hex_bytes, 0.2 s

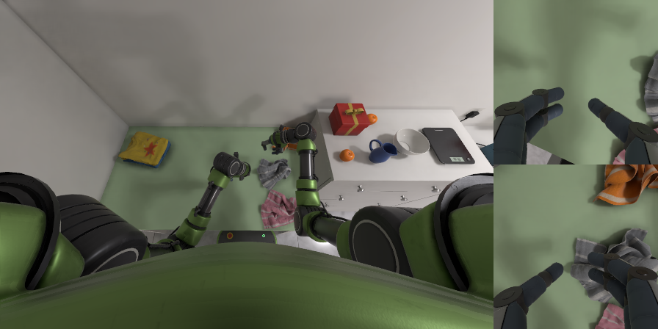R 124 751 449, -23 96 13, 96 25 -15, 30, tips 0 -24 146, 12 23 146, -12 23 147. L -53 761 299, -23 97 13, 96 20 20, 31, tips 0 25 146, 12 -23 147, -12 -23 146. Base. Head 0 64. Camera 1683, 0 90 43, 100 0 0

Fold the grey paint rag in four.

8008097FE800800800C188008008008008008008008008007FD8087FC800800800C1F800800800800800800800800800800800800800800
